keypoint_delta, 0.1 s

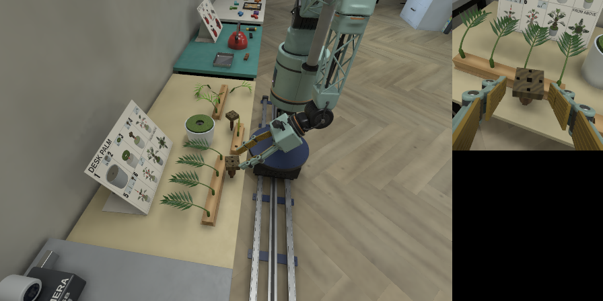R 88 722 652, -76 64 -6, -8 0 100, 78. Base. Camera 1583, 1 72 69, 100 -2 0

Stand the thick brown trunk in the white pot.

R489509501501501501501501501 B500500500
